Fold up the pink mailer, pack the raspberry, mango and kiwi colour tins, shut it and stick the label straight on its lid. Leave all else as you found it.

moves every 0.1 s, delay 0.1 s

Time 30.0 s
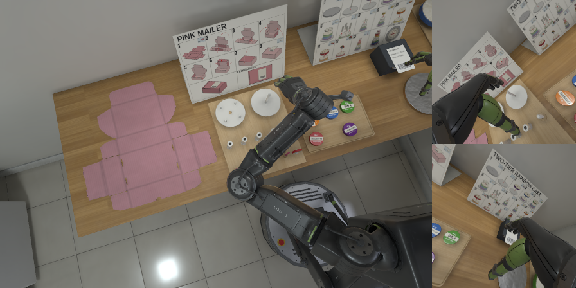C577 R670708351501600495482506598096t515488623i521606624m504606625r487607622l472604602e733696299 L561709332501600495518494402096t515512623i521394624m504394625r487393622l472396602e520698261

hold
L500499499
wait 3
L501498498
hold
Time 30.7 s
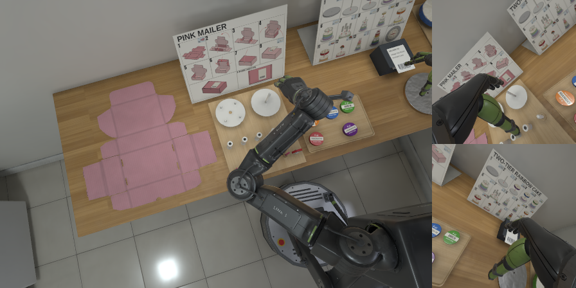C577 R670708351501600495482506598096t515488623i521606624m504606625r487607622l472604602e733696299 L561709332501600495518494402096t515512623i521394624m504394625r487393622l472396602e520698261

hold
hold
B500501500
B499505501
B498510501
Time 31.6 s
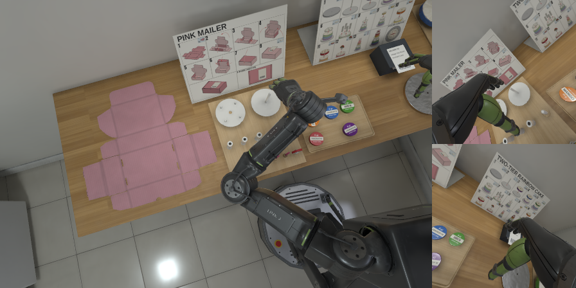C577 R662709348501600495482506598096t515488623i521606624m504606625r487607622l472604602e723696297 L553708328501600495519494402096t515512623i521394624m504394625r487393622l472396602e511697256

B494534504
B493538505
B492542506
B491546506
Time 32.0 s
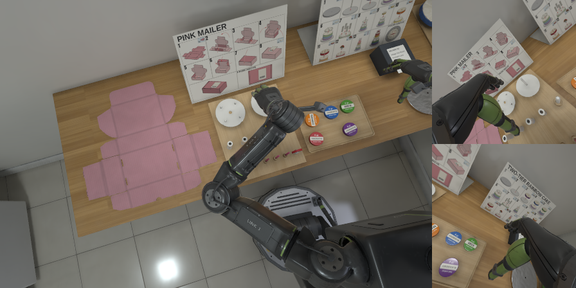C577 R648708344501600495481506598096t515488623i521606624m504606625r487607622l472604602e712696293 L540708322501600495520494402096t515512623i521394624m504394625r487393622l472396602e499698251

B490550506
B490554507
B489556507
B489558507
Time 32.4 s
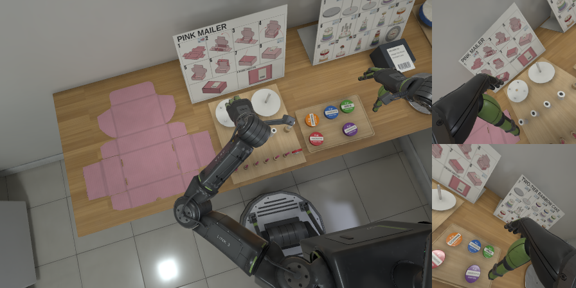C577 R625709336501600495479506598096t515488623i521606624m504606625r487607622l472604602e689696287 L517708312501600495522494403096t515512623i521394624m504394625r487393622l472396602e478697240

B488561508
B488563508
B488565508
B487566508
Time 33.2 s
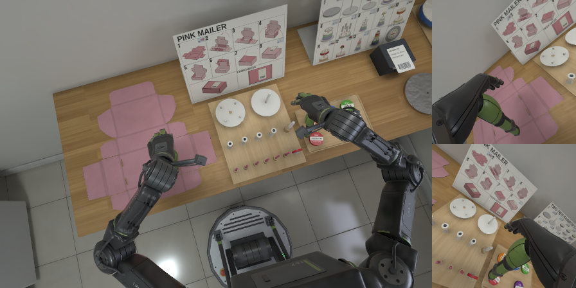C577 R561708312502600495474506596096t515488623i521606624m504606625r487607622l472604602e626696265 L455708282502600495527494404096t515512623i521394624m504394625r487393622l472396602e417698206

L501499499500500501500 B487568508
B487567508
B487565509
B487563508
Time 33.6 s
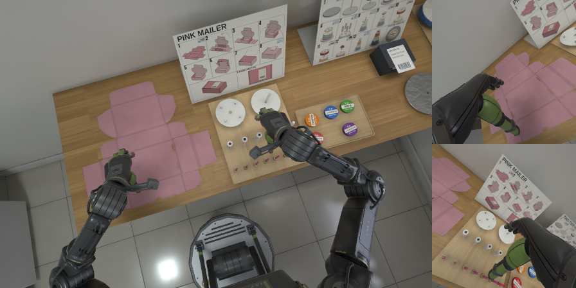C577 R531708299502600495471506596096t515488623i521606624m504606625r487607622l472604602e596696253 L425709267501600495529495405096t515512623i521394624m504394625r487393622l472396602e390697190

B488561508
B489558507
B489556507
B490553507
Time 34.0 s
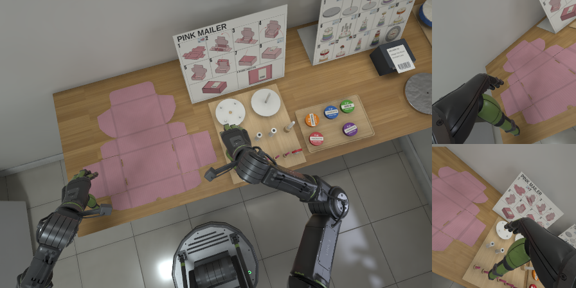C577 R504708286502600495469506595096t515488623i521606624m504606625r487607622l472604602e571696243 L399709251502600495531495405096t515512623i521394624m504394625r487393622l472396602e366697174

B491550507
B491546506
B492543505
B493538504
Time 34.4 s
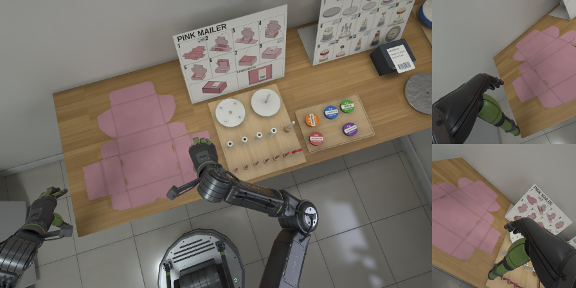C577 R482708275502600495467506594096t515488623i521606624m504606625r487607622l472604602e551696234 L378709239502600495533495406096t515512623i521394624m504394625r487393622l472396602e347697161

B493534504
B494529504
B495525504
B496521503
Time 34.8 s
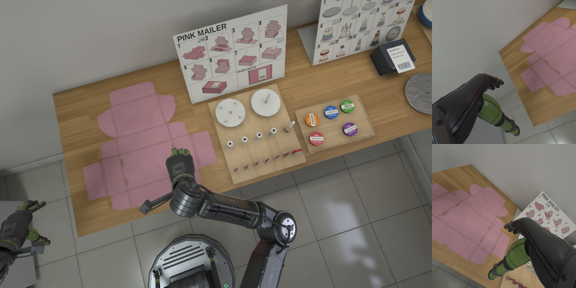C577 R467708268502600495466506594096t515488623i521606624m504606625r487607622l472604602e538696228 L364709230502600495534495406096t515512623i521394624m504394625r487393622l472396602e335697153

B497516502
B498510501
B499505500
hold
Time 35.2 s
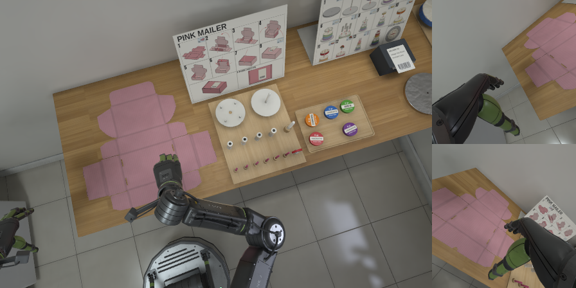C577 R461708265503600495465506594096t515488623i521606624m504606625r487607622l472604602e533696226 L358709226502600495535495406096t515512623i521394624m504394625r487393622l472396602e331697150

hold
hold
hold
hold
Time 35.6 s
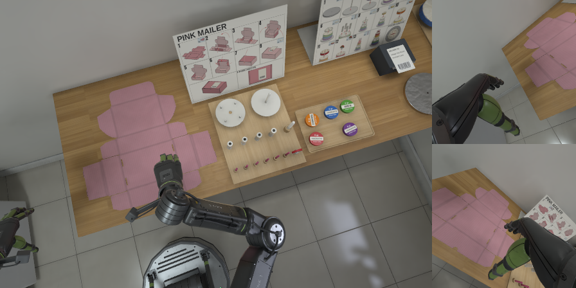C577 R462709265502600495465506594096t515488623i521606624m504606625r487607622l472604602e533696225 L359708227502600495535495406096t515512623i521394624m504394625r487393622l472396602e331697150

R507508515 L508508517
R516517532500501500500 L517517536500501500500
R521521540 L522520545500502500500
R521521540500501500500 L522520545
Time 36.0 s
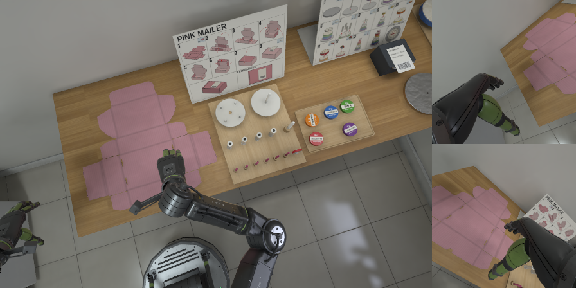C577 R464712272502600495466506594096t515488623i521606624m504606625r487607622l472604602e535697224 L361712234502600495534494406096t515512623i521394624m504394625r487393622l472396602e334699156

R519520538501502500500 L520519543501501501500
R518519537 L519519542
R518518537501501501500 L519519542502501500500
R518519537501501501500 L520520543502502500500
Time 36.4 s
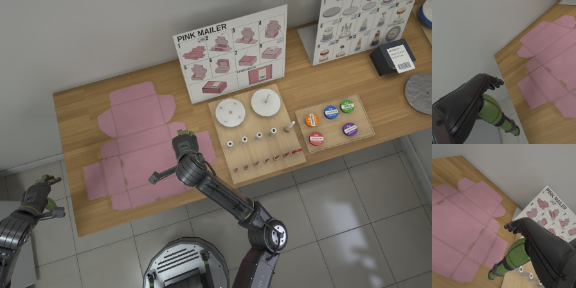C577 R473722290502600494468506594096t515488623i521606624m504606625r487607622l472604602e535699224 L370722254502600494533494406096t515512623i521394624m504394625r487393622l472396602e345701170

R518520538501501500500 L520520544
R517519535501501500500 L518518540501501500500
R510511521 L511511524
hold
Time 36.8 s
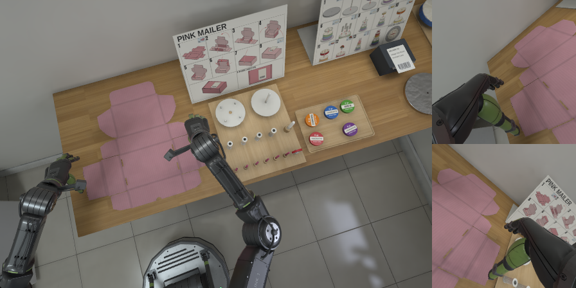C577 R482732308501600494469506595096t515488623i521606624m504606625r487607622l472604602e530699226 L379732275502600494530494405096t515512623i521394624m504394625r487393622l472396602e362699183

R499496498 L499498498
hold
R499502499 L499502499
R496521500500501500500 L499521503
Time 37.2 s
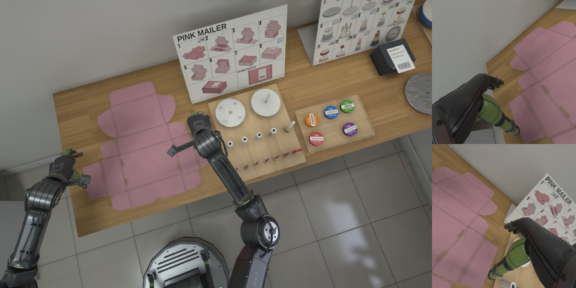C577 R482731308501600495469505595096t515488623i521606624m504606625r487607622l472604602e530700226 L379732275502600495530495405096t515512623i521394624m504394625r487393622l472396602e362700183

R493540500 L499541507
R491548500 L498549508500501500500e512513500
R491547499 L499547506e513511501
R494539497501501500500 L498540503
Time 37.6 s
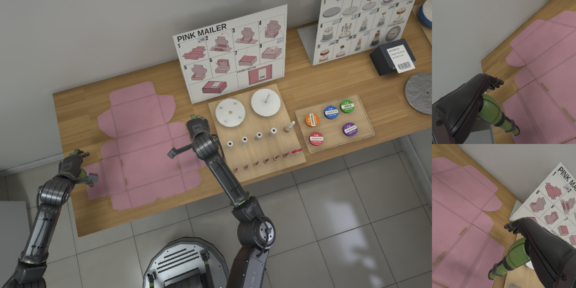C577 R479746309501600494470506595096t515488623i521606624m504606625r487607622l472604602e527705224 L379747278502600494530494405096t515512623i521394624m504394625r487393622l472396602e365704183

R497528497 L499530501
R499521497 L500522499
R499515497 L501516498
R499508498 L500508498
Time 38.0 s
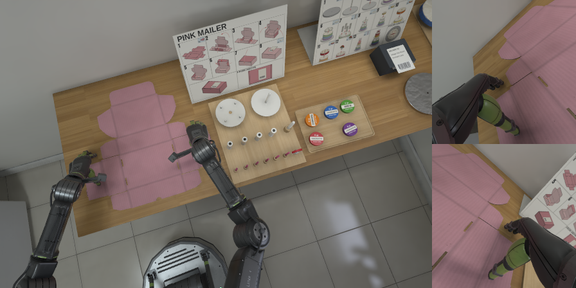C577 R478761308501600495470505595096t515488623i521606624m504606625r487607622l472604602e525711222 L379762279502600494530494405096t515512623i521394624m504394625r487393622l472396602e369708183

L499507496
hold
Lm501500501
R500502498 L499506497
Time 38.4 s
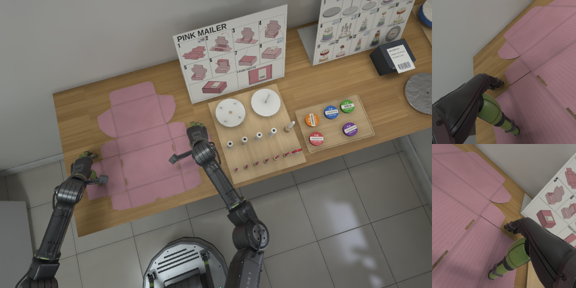C577 R478762308501600496470504595096t515488623i521606624m504606625r487607622l472604602e524712222 L379762280501600497530497405096t515512623i521394624m503394624r487393622l472396602e370709182

R501500491 L501504491
R502499484e514500495 L502502484
R499498476 L502500479m501503502
R495498470m501497501 L500498476
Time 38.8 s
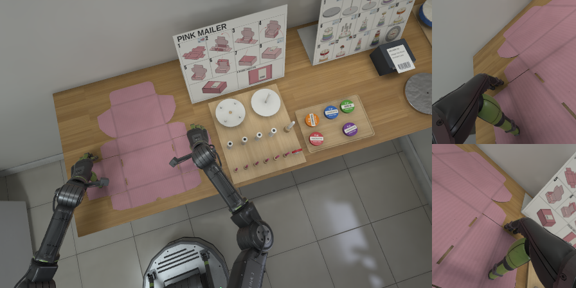C577 R478763304501600496470504595096t515488623i521606624m504609625r487607622l472604602e528712220 L379762276501600497530497405096t515512623i521394624m504388624r487393622l472396602e367711180

R492498467m501497501 L495498472m500507502
R490498466m501497501 L491500469m500506501
R489499467m500497501 L489500469m500505501
R489499467m500497501 L489501469e478504478
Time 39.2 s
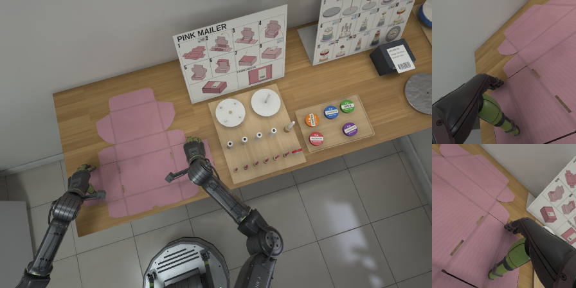C577 R474762289501600496471504595096t515488623i521606624m504607625r487607622l472604602e537715214 L377762264501600496530496405096t515512623i521394624m505394626r487393622l472396602e356716169

R489500467 L489501469
R489500467 L489501468m499503500
R489500467 L489501468
R489500468 L489501468
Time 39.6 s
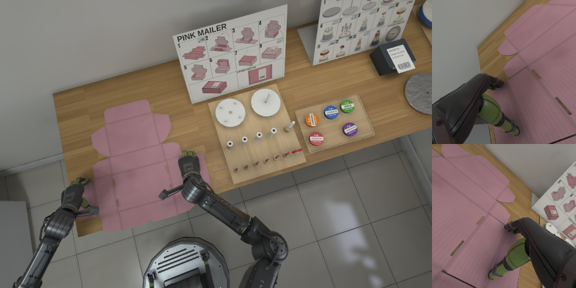C577 R470762277501600496471504596096t515488623i521606624m504606626r487607622l472604602e540716211 L373762253501600497530497405096t515512623i521394624m505394626r487393622l472396602e350718161

R489500467 L489501468
R489500467 L489501469
R489500468m500498500 L489501469498501499500
R489500470e499503498 L489501468
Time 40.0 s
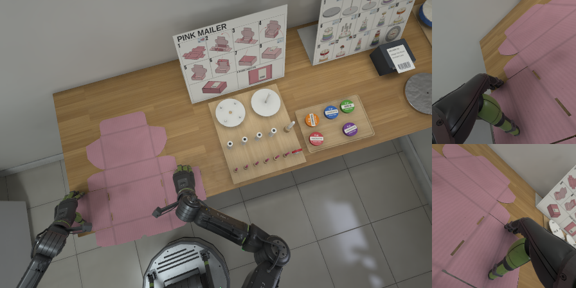C577 R466762263501600496471504595096t515488623i521606624m504606626r487607622l472604602e541719208 L369762240501600497530497405096t515512623i521394624m504394625r487393622l472396602e342719150

R493500481 L489501468
R498500493m501499500 L490501471
L494501481
Rm501500500
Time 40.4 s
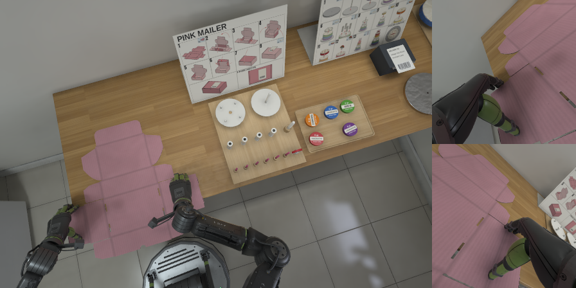C577 R463762256501600496470504595096t515488623i521606624m504605625r487607622l472604602e542720207 L365761228501600497529496404096t515512623i521394624m504394625r487393622l472396602e336717139

hold
Lm499502501
R500497499m500499500r500497500l500498501 L500498498
R500485499499501500500t500506502i500497501m500498500 L501482497
R500471501499501501500t500513503i500493502m499496500r500496500l500498501 L504466495499502500500
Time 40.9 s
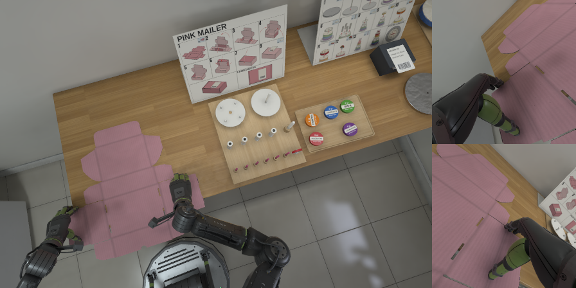C577 R463761256501600495471505595096t515488623i521606624m505605625r488605622l472603603e542719208 L365761227501600495529495404096t515512623i521394624m504395626r487393622l472396602e335716138

R500471504498504503500t500524504i500488503m500493501r500498500 L512468489499507500500m500499499
R501480506496507506500t500500499i500498500m500497500r500497500 L521482483497512500500
R501487509494509508500t500497499i500500499l500498501 L527493479497516501500m501498499e496494499
R501492511493510509500t500489498i500503499r500497500 L530498477497518501500
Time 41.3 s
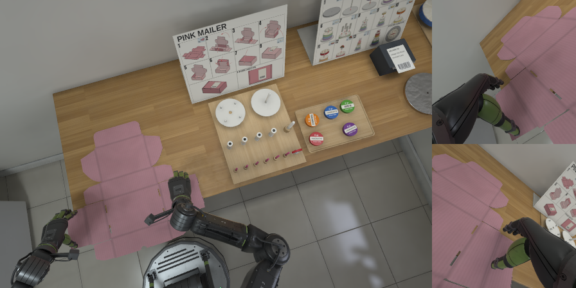C577 R463752258496600492476507597078t515505627i521596627m504599626r488602622l472602603e541717210 L370750223501600494519494402096t515512623i521394624m503395625r487393622l472396602e333713138

R500495511493511510500t500496499i500500499m500499500l500497502 L530500477497518500500
R500496512493512511500m499500500r500498500l500500501 L530500477497518500500
R501497512493512511500t500505501i500497501m500498500l500498501 L531501476496518500500
R501498512493512511500t500503500i500497500m500496500r500497500l500497501 L531501476496518500500
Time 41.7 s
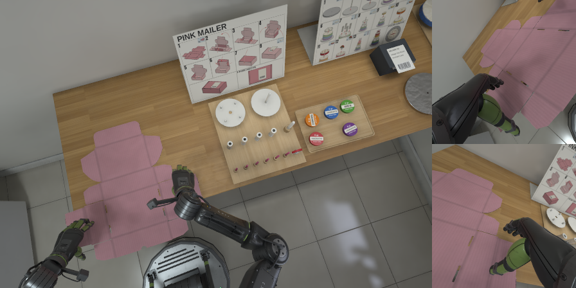C577 R462749264477596482493517598088t515496624i521598625m504600625r488599622l472599605e540718210 L384750212497599489488489401096t515512623i521394624m504394625r487393622l472396602e333713137

R501498512493513511500t500506501i500495501m500498500 L531500476497518501500
R501498512493513511500t500501499i500498499m500496500r500497500l500499500 L531500476497518501500
R500498512493512511500t500507500i500497500 L530500477497518500500
R500499511493512511500t500500499i500499499m500496500r500497500l500501500 L530500477497517500500
